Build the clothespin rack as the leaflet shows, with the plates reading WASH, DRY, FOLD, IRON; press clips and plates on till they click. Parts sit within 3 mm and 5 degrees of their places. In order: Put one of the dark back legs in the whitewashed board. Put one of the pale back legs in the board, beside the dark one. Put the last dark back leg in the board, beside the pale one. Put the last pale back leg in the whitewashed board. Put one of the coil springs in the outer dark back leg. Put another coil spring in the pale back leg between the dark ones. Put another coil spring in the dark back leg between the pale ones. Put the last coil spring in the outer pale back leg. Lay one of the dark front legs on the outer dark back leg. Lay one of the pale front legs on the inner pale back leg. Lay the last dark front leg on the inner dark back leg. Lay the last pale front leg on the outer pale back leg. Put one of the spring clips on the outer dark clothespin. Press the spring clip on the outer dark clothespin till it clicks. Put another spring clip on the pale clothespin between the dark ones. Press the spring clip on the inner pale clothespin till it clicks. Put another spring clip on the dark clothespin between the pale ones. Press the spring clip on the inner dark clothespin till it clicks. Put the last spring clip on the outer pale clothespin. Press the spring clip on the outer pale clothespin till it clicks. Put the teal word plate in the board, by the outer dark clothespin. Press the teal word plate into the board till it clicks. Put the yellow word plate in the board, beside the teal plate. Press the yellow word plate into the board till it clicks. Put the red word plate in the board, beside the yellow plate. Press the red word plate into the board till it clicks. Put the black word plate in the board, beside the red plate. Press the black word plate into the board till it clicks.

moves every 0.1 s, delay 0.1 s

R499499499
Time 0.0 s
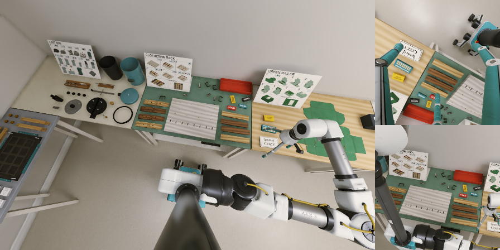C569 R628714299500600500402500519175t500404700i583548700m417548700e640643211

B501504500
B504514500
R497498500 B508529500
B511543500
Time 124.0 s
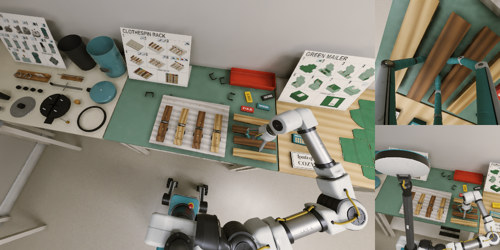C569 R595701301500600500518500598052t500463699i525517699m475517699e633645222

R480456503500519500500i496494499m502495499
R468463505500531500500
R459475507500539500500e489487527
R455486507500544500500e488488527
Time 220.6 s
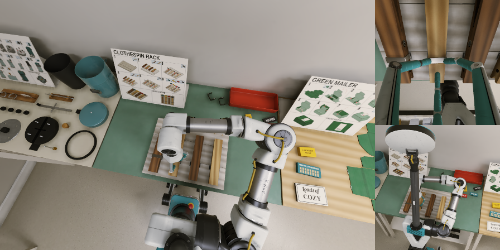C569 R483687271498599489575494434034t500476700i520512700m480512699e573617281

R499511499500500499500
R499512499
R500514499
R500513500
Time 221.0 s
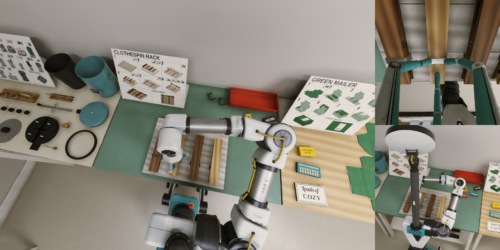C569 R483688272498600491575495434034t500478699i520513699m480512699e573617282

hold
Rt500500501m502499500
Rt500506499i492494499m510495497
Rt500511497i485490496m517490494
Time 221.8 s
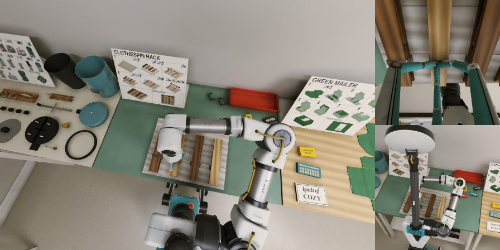C569 R483689272497600491575496434004t500486695i506503694m496501694e573617281

R504488497498501499500t500476506i522513505m476515505
R511479509499505498500t500467505i528517504m477514503
R520476529500511498500t500464502i529517501m483510500
R531479547500517497500t500489499i512507500m490506500
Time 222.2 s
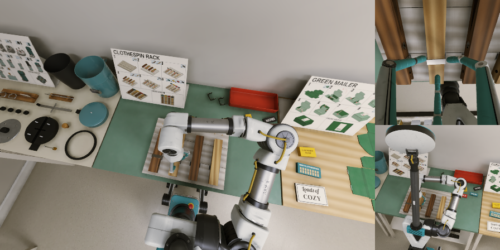C569 R486684275498600491572495430073t500451701i536521700m468519699e576615279

R539488558501521497500t500504499i502501500
R544495564501523497500t500510499i496497500e531505487
R545498565502524497500i497498500e527504488
R545499565502524498500t500502500e524505489
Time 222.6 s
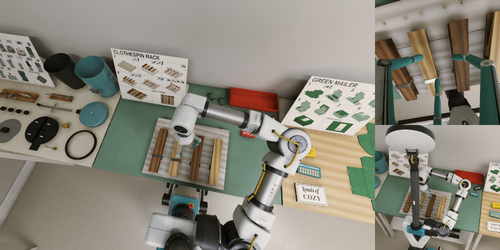C569 R497681292499600491555493417075t500455699i539522699m463522699e583616276

R545500566502524498500e518505492
R545500566502524498500
R545499566503524497500
R545499565503525497500
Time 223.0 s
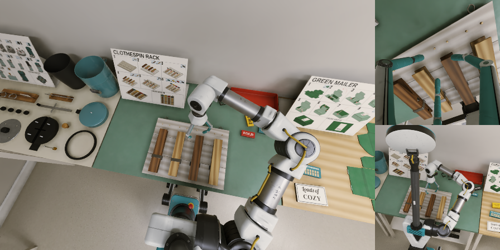C569 R514681316498600493528494404074t500456699i538522699m463522699e589618273

R545499566503525497500
R545499566503525498500
R545499566503524498500
R545499566503524498500
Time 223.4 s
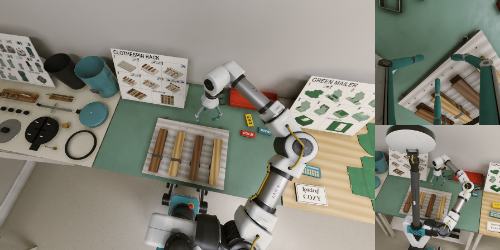C569 R529681338499600495500495400074t500456699i538522699m463522699e588619274

R545499565503524498500
R543502564503523498500
R541506560503522499500
R533514549503518499500
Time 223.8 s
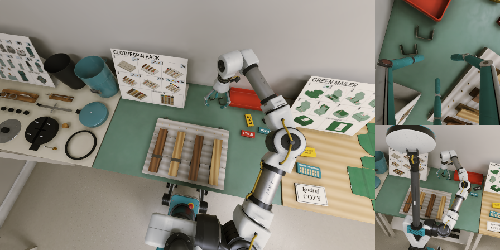C569 R542682356499600497477497403074t500456699i538522699m463522699e583621278

R521524531502512499500
R510526515
R502518505
hold
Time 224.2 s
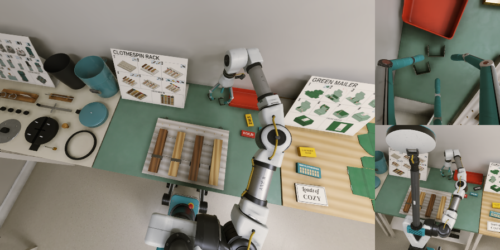C569 R550689367499600498464498407074t500456699i538522699m463522699e576627282

hold
hold
R498512499502501499500
R497525500502502499500
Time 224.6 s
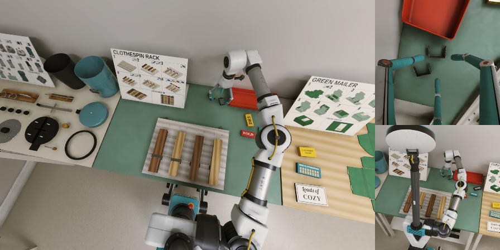C569 R550690367500600499464499407074t500456699i538522699m463522699e577627282

R497532500502502500500
R498530499
R498519499501501500500e502509501
R499509498
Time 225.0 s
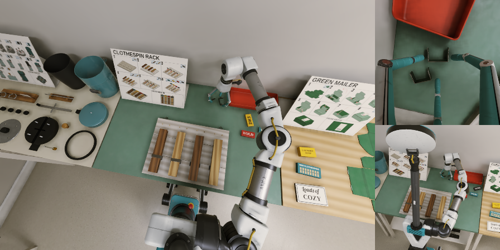C569 R549699367500600501462501407074t500456699i538522699m463522699e579631282

hold
hold
hold
hold
Rt500505500i496498500m504497500
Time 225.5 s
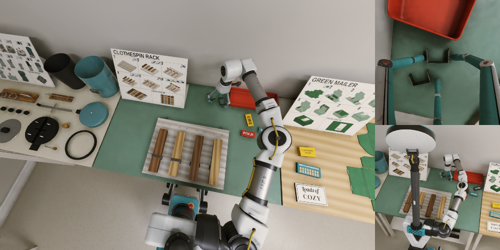C569 R549701367500600501461501408074t500456699i538522699m463522699e580631282

hold
Rt500505500i496498500
Rt500505500i496498500m504498500
Rt500505500i496498500m504498500
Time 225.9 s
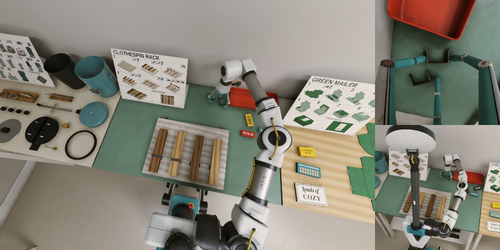C569 R549701367500600501462501408064t500462700i534520699m467519699e580631282

Rt500505500i496498500m504498500
Rt500505500i496497500m504498500
Rt500499500i500499500m504498500
Rt500499500m504498500
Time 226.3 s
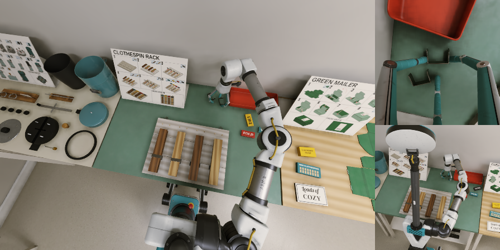C569 R549701368500600501461501408055t500467700i531519700m472516699e580631282

Rm504498500
Rm504498500
Rm504498500
Rm504498500
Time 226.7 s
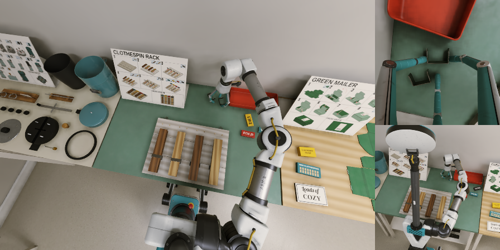C569 R549701368500600501462501408053t500465700i532518700m477514699e580631282

Rm504498500
Rm504497500
Rm504497500
Rm504498500
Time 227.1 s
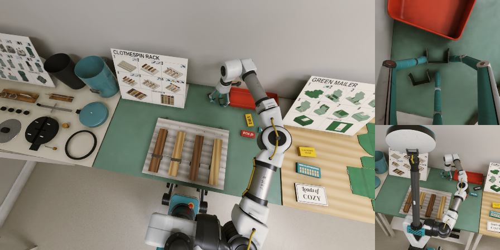C569 R549701368500600501462501408049t500465700i532518700m482511699e580631282

Rm504498500
Rm504498500
Rm504498500
Rm504498500
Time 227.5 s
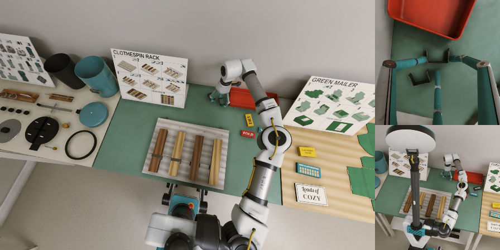C569 R549701368500600501462501408045t500465700i532518700m487508699e580631282

Rm504498500
Rm504498500
Rm504497500
Rm504497500
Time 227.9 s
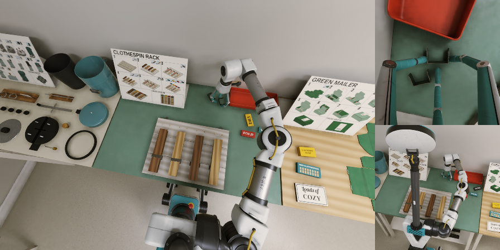C569 R549701368500600501462501408042t500465700i532518700m492505699e580631282

Rm504497500
Rm504498500
Rt500503499i497498499m502499499
Rt500507498i491495498m505497497
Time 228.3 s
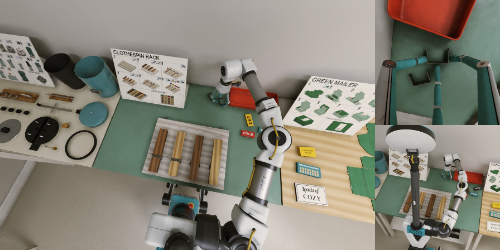C569 R549701368500600501461501408037t500465700i531518700m497502699e580631282

Rt500511498i486492497m510494495
Rt500511498i486490497m510494495
Rt500511498i488488497m507496497
Ri489487497
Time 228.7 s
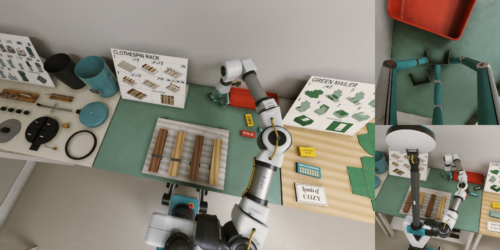C569 R549701368500600501462501408033t500468699i528520699m502499696e580631282

hold
Ri489486497
hold
hold
R499484499
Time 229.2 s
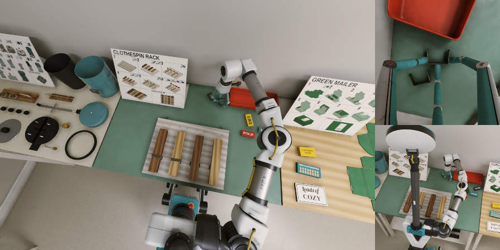C569 R549701367500600501461501408034t500468699i528519699m503498696e580631282

R498467499
R497446496499498500500i489486496m505498498
R494435488498496500500
R488441471494490502500
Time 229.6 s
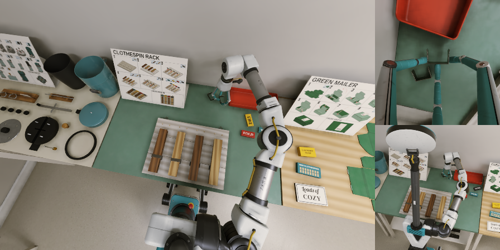C569 R549691367500600501462501407034t500468699i529518699m503498696e578625282

R481454453490483503500
R475473437486477505500
R471487429484474506500
R470495425483473508500i489485496m504499498e521501490
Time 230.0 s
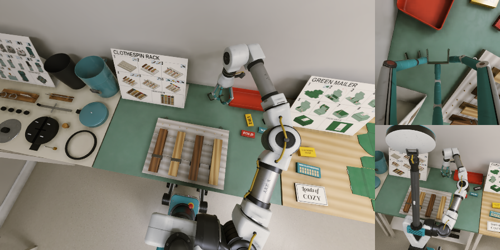C569 R544678355498600492477492403034t500468699i530518699m503498696e580621279

R470499424483473509500e519497489
R470500424483473510500e517494488
R469500423483473512500e515496490
R469500423483474514500m502499499
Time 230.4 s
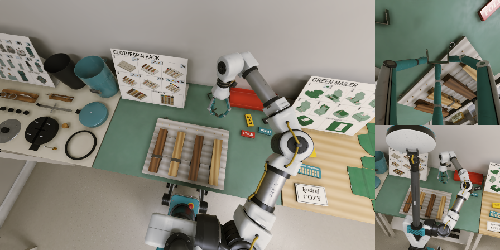C569 R534676330494596474508475404035t500468699i531517699m504499695e587619275

R469501423483474515500
R469501423484475516500
R469502423485475517500
R469501423485476519500e514525499
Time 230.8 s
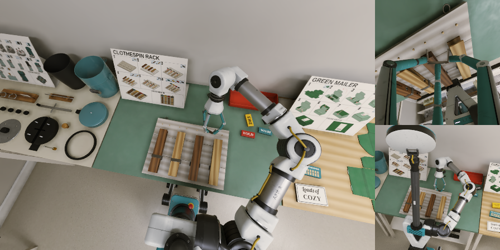C569 R524676304491589456539463416035t500468699i531517699m504499695e592621272

R469502424485477519500
R470502428485479519500i487487496
R473504435487482518500
R479510450490487514500
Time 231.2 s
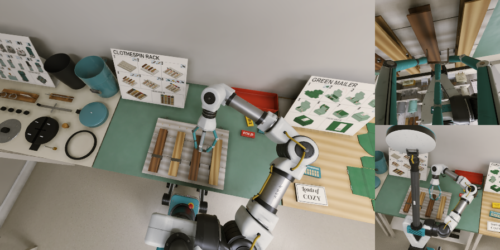C569 R514676280487579440567462436035t500468699i531517699m504499696e596628272

R486514466493491510500
R492512481496496506500m501499500
hold
hold
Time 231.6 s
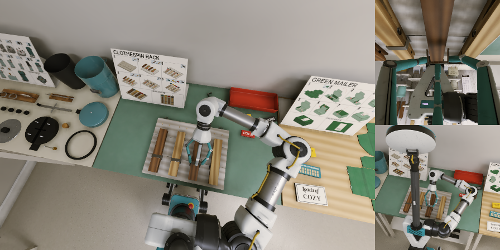C569 R509679266486571431579467449035t500468699i531517699m503499696e597636273

hold
hold
R497500499499502497500t501509499i488488497m500501500e498497501
R496502498499503495500t500507499i491490498m498501501
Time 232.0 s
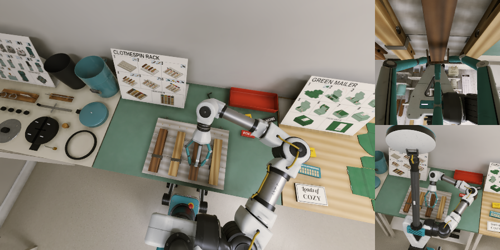C569 R508680265485571431579467449034t500468699i530517699m503499696e598637273

R495505498499503495500t500506499i492492498m497502501
R497509498t500505499i493494498m499500500
R498511499t500504499i494495499m499500500
R499512499i495495499m499500500
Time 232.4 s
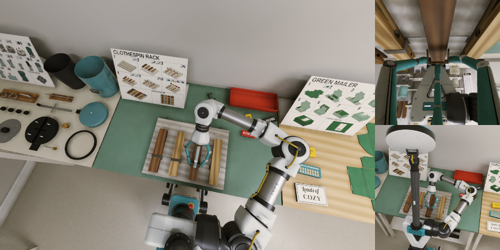C569 R508683265486571431576463447033t500467699i530518699m501500697e597637274

R499512499t500503500i496495499m498501501
R499512499
R499510499
R499509500i497495499
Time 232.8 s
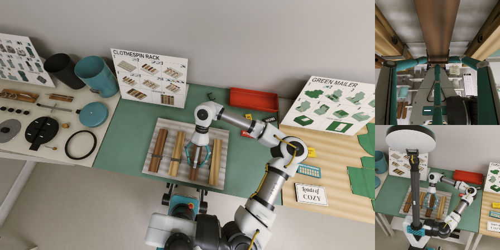C569 R508686265486570430576463447034t500467700i530518699m499500698e597638274

R499506500
R499505499i497496499m499500500
R499504499
R499503499
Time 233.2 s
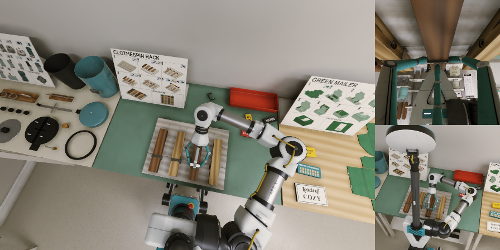C569 R508689265486571431576463447034t500467700i530518699m499501698e597640274

hold
hold
Ri497496500
hold
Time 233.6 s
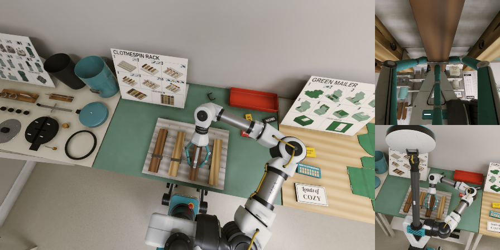C569 R508689265486571431576463447034t500467700i530518699m499501698e597640274

hold
Rt500501500i498498500
Rt500499500i500500499
Ri501500500m499501500
Rt500498500i501501500m498501500
